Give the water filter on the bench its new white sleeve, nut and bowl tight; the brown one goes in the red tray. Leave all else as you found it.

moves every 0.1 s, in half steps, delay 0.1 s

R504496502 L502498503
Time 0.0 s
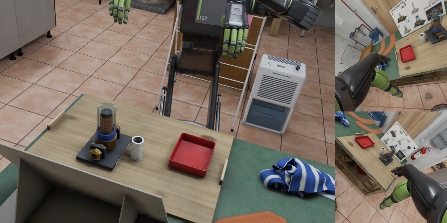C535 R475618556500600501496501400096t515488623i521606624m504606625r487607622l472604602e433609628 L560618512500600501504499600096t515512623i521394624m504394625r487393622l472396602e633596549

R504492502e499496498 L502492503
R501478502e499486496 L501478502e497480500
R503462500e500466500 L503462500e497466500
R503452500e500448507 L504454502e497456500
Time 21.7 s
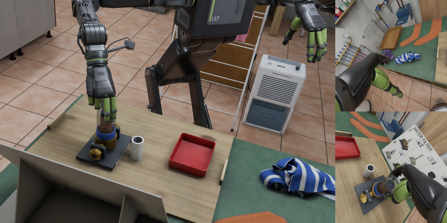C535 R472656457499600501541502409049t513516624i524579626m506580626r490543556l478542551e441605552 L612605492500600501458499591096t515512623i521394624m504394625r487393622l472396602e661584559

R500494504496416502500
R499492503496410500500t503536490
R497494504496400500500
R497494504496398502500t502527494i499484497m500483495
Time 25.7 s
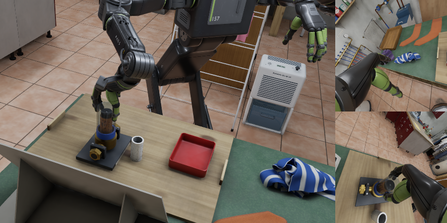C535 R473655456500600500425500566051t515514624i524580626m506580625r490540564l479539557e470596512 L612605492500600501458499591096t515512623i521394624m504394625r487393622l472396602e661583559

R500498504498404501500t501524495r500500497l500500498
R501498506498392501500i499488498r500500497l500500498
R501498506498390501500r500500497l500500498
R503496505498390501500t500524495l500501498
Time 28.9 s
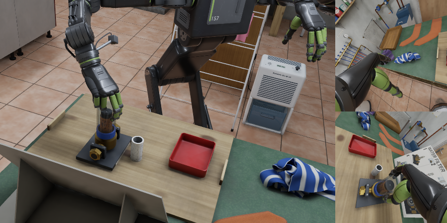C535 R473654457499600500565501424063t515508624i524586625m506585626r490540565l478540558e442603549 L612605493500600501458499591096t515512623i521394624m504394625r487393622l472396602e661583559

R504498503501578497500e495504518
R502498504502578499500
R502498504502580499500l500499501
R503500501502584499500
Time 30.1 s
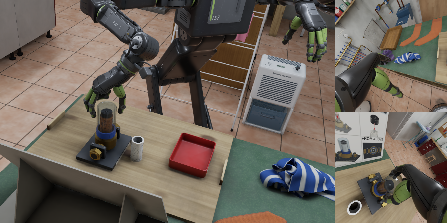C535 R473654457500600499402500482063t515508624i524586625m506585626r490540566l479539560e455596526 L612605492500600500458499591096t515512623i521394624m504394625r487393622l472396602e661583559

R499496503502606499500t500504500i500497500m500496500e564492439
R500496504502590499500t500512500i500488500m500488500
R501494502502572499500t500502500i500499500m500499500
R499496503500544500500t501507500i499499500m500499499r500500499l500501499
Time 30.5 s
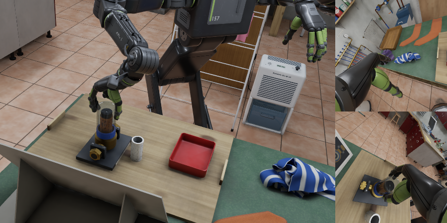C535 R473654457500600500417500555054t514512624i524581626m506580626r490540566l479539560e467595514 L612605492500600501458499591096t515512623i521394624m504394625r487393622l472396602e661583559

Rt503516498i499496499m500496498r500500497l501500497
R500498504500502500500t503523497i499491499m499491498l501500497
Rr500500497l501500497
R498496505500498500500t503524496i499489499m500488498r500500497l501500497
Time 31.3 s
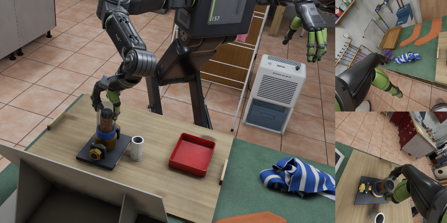C535 R473654457500600500419500559050t515514624i524579626m506579625r490540560l479539554e468595513 L612605493500600501458499591096t515512623i521394624m504394625r487393622l472396602e661583559

R504498505498396501500r500501498l500501498
R504498505498392501500
R504498505498390501500
R505498506497390499500t499523495i499488498r499501499l500501499
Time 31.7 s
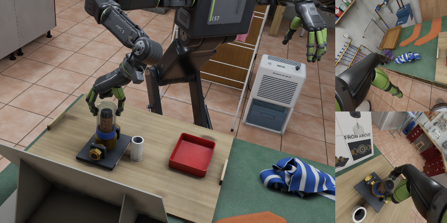C535 R473654457500600500401499488050t516515624i524580626m507579625r490541557l479540552e456596525 L612605493500600501458499591096t515512623i521394624m504394625r487393622l472396602e661583559

R505496506497390499500
R507496506497392499500
R507494506497396499500t499521496m500487497r500502499l500501500e468528577
R505494506496402500500e476528562
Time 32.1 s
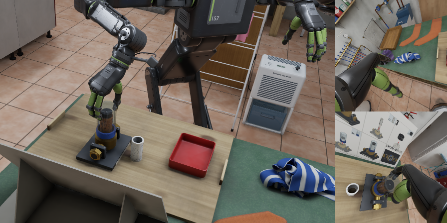C535 R473654457500600500441500419050t514516624i524581625m507581625r490541556l478541551e445601543 L611605492500600501458499591096t515512623i521394624m504394625r487393622l472396602e661583559

R505492506496408500500e485522547
R504492505496414500500e491512528
R504492505496418500500e497508512
R502490504497422499500t505521496m500485496
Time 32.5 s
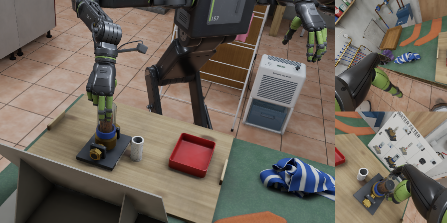C535 R473654457499600501507501400050t511516624i524581625m507581625r490543556l478542551e441605553 L612605492500600501458499591096t515512623i521394624m504394625r487393622l472396602e661583559

R502492504497422499500
R502492504497418499500
R502492504497416499500
R504492503497412499500
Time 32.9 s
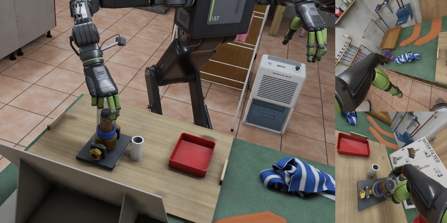C535 R473654457499600501563502423050t512516624i524580625m507581625r490543556l478542551e442604549 L612605492500600501458499591096t515512623i521394624m504394625r487393622l472396602e661583559

R504492503497404499500
R502492504497398499500t504520497i499488499m499487498
R502492504497408499500t502509499i500495499m500494499
R502492504498428501500t499500500i500501500m500501500
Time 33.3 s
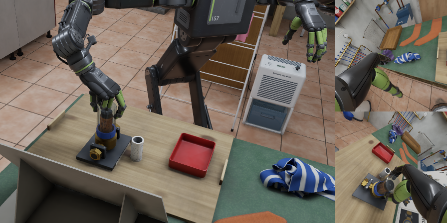C535 R473654457499600501599501484050t512516624i524580625m506581625r490543556l478542551e450597532 L612605492500600501458499591096t515512623i521394624m504394625r487393622l472396602e661583559

R503492505498456501500t499498500i500503500m501503500
Rt499496500i500505500m500505500
R500496504500518500500t500494500i500505500m500506500r500499502l500499501
R501498502500548500500t502495500i500502500m500502500r500498506l501498505
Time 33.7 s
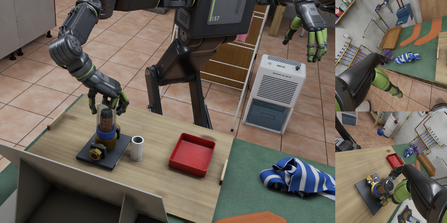C535 R473653457500600500598500519057t512512624i524583626m507583626r490543556l478542551e458596523 L612605493500600501458499591096t515512623i521394624m504394625r487393622l472396602e661583559

R500498504502576499500t502498500r500499504l500499503
R503496505501596497500t502500500r500497504l501498503
R503494505499600498500r500498504l501498503
R504494503499594498500
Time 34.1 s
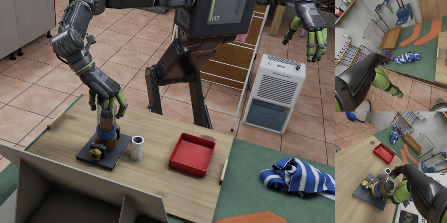C535 R473654457499600501595501467063t514508624i524585626m507586626r490541561l478540555e447599537 L612605493500600501458499591096t515512623i521394624m504394625r487393622l472396602e661583559

R505496502499588498500e478524557
R505496502501582497500r500501502l500500501
R504496503501578497500
R502498504501578497500l500501501
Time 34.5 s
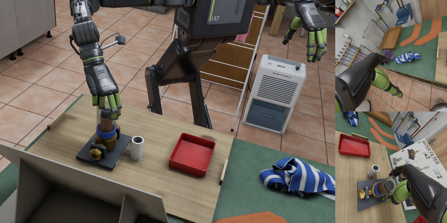C535 R473653457499600500552501415063t515508624i524585626m507586626r490539565l479538558e442604551 L612605493500600501458499591096t515512623i521394624m504394625r487393622l472396602e661583559

R504498503501578497500l500501501
R502500504502578499500e504498489
R504500503503582501500l500500501
R503498501503592501500
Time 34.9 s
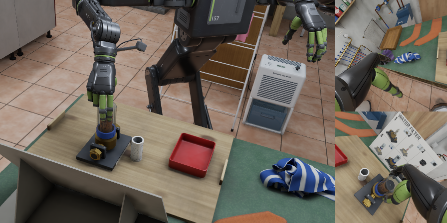C535 R473654457500600500495500400063t515508624i524585626m507586626r490540566l479539559e441604552 L612605493500600501458499591096t515512623i521394624m504394625r487393622l472396602e661583559

R501500502503600501500
R498500501504608500500m499499499
R498500501504614500500
R500500500503616501500e562472407 Le496500497
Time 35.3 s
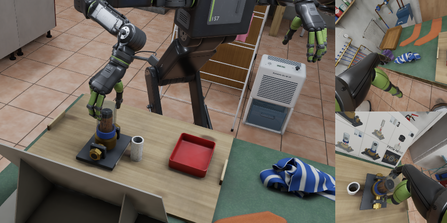C535 R473654457500600500428500431063t515508624i524585626m507586625r490540566l478539560e446600539 L612605493500600501458499591096t515512623i521394624m504394625r487393622l472396602e661583559

R501500502503620501500
R498494501503620501500m500500501
R499496503504618500500t500503500i500498500m500498501e571488431
R502496504504604498500t500512500i500488500m500488500
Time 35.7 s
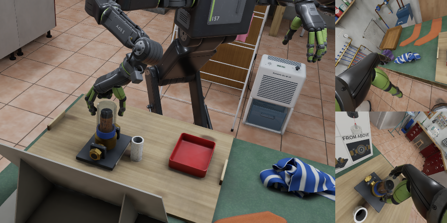C535 R473654457500600499401500513063t515508624i524585626m506585625r490540566l478539560e460596521 L612605492500600501458499591096t515512623i521394624m504394625r487393622l472396602e660583559

R502494504502582499500t500503500i500496500m500495500
R500498504500550500500t501507500i499498500m500498499r500500499l501500499
Rt502516498i499495499m500496498r500500497l501500497
R502496504500488500500t503524496i499490499m500491498e499492503
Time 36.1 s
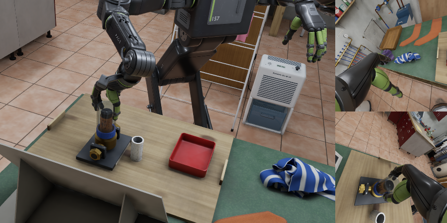C535 R473654457500600500426500568053t514512624i524580626m506580625r490540566l479539559e470595512 L612605492500600501458499591096t515512623i521394624m504394625r487393622l472396602e660583559

R502496504500464500500t502522496m500491498r500500497l501500497
R500496504500436500500t501524496i499487499m500488498r500500497l501501497
R500496504500408500500t501523496i499487498
R502498504498394501500r500500497l500500498
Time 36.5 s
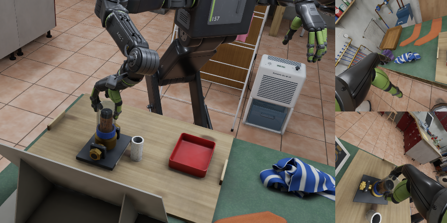C535 R473654457500600500412500547050t516515624i524580626m506579625r490540562l479539555e466594515 L612605493500600501458499591096t515512623i521394624m504394625r487393622l472396602e661583559

R504498505497390499500l500500498
R504496505497390499500t500524495r500501497
R504496505497390499500
R507496506497390499500l500501499
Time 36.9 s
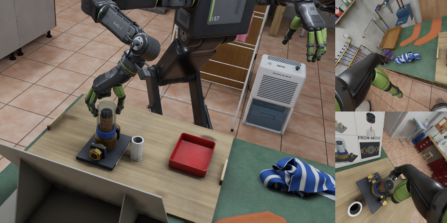C535 R473654457500600500405500468050t516515624i524580625m506579625r490540558l479540553e453597529 L611605493500600501458499591096t515512623i521394624m504394625r487393622l472396602e660583559

R507494506496392500500
R507494506496396500500t501521496i499486498m500487497r499501499l500501499e467530575 Le496500497
R507492506497404499500
R506492504496412497500
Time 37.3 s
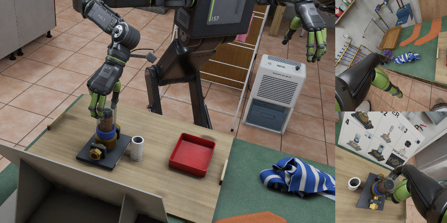C535 R473654457499600501459500409050t514517624i524581625m506581626r490541557l479541552e443603547 L611605492500600501458499591096t515512623i521394624m504394625r487393622l472396602e661584559

R504490505495414498500i499485498r500501499l500501499
R504490505495418498500
R504490503497422499500e503502492
R504490503497422499500e508502479
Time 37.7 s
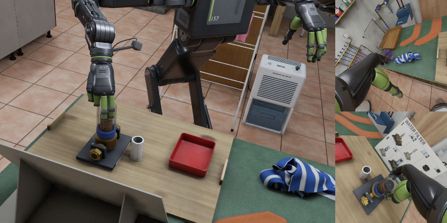C535 R473654457499600500524501403050t512517624i524581625m506581626r490542556l478542551e441605553 L612605492500600501458499591096t515512623i521394624m504394625r487393622l472396602e661584559

R504490503499420498500t505521496r500501500
R502490504499414498500
R503490505497410499500
R504490505497402499500
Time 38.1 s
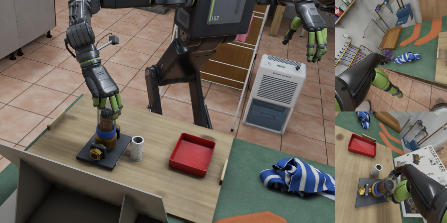C535 R473654457498600501577502436050t513516624i524581625m506580626r490543556l478542551e443603546 L612605492500600501458499591096t515512623i521394624m504394625r487393622l472396602e661583559

R501488502499396498500
R502490499499412498500
R504492498500438500500
R501492502500468500500
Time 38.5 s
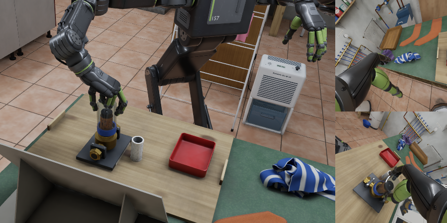C535 R473653457500600499600500503050t516515624i524580625m506579625r490543556l478542551e454596527 L612605493500600500458499591096t515512623i521394624m504394625r487393622l472396602e661583559

R500488504500488500500
R501488506t501523495i498487498
R502492504
hold
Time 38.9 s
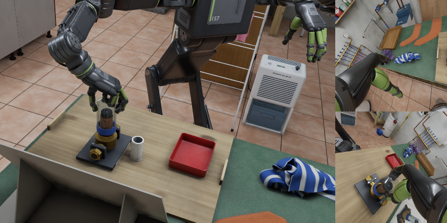C535 R473651457500600500598500518049t516515624i524580625m506578625r490543556l478542551e458595523 L612605493500600501458499591096t515512623i521394624m504394625r487393622l472396602e661583559

hold
R502492504
R502472504
R502450504
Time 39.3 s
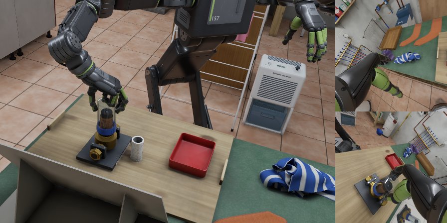C535 R473651457500600500598500518049t516515624i524580625m506578625r490543556l478542551e458595523 L612605492500600501458499591096t515512623i521394624m504394625r487393622l472396602e661583559

R503430505
R503416505
R506414508
R509426514502506499500
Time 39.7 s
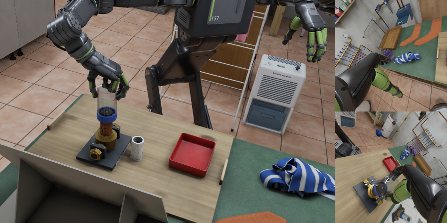C535 R473637457500600500598500518049t516515624i524580625m506578625r490543556l478542551e458592524 L612605493500600501458499591096t515512623i521394624m504394625r487393622l472396602e661583559

R519452531502520499500t500523496m500490498
R530480550502534499500
R539498564501544497500
R542508571501550497500
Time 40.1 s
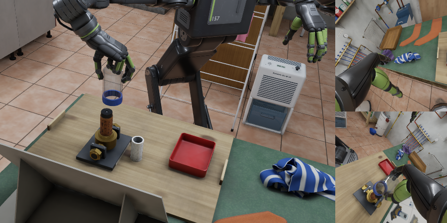C535 R477627463499600500600501503049t514515624i524580625m506579625r490543556l478542551e451594532 L612605492500600501458499591096t515512623i521394624m504394625r487393622l472396602e661583559

R546516574501558497500e459572592
R552526577501566497500e470578596
R555536585503572496500e481576600
R551550580504574498500e488560601
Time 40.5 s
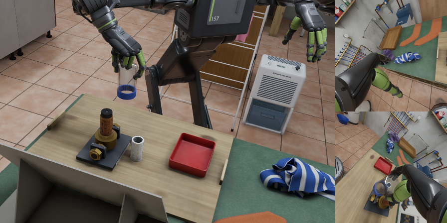C535 R486632478499600500591501459049t514515624i524580625m506579625r490543556l478542551e441609553 L612605493500600501458499591096t515512623i521394624m504394625r487393622l472396602e661584559

R544566570504574498500e495544593
R530580550504574498500e499530578
R518592529502572499500e502520556
R510590513501560497500e504512531
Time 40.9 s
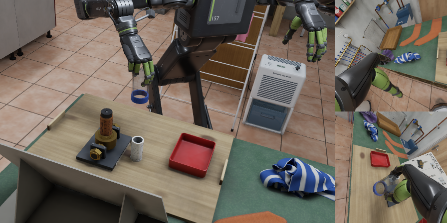C535 R494647493499600500554501416049t514515624i524580625m506579625r490543556l478542551e440620573 L612605493500600501458499591096t515512623i521394624m504394625r487393622l472396602e660584558

R505582506501546497500e504510514
R502564504500528500500
R501538502
R501520502500502500500
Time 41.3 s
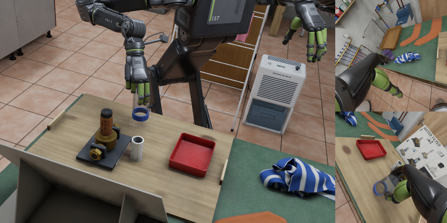C535 R495665494500600500521500402049t514515624i524580625m506579625r490543556l478542551e440622577 L612605492500600501458499591096t515512623i521394624m504394625r487393622l472396602e660584558

R501510502
hold
hold
hold
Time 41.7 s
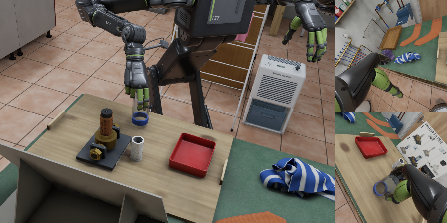C535 R495668494500600500521500402049t514515624i524580625m506579625r490543556l478542551e440622577 L612605493500600501458499591096t515512623i521394624m504394625r487393622l472396602e660584558

R501498502t503524495
R501500502
R502504504
R502506504
R502508504
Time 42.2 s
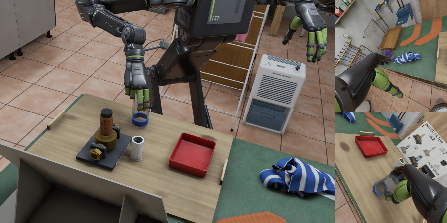C535 R495670494500600500521500402049t515515624i524580625m506579625r490543556l478542551e440622577 L612605493500600501458499591096t515512623i521394624m504394625r487393622l472396602e660584558

R501508502
R501508502
R501508502
R501508502
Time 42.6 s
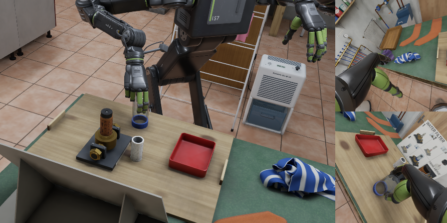C535 R495672494500600500521500402049t515515624i524580625m506579625r490543556l478542551e440622577 L612605493500600501458499591096t515512623i521394624m504394625r487393622l472396602e660584558

R499496503
hold
hold
hold
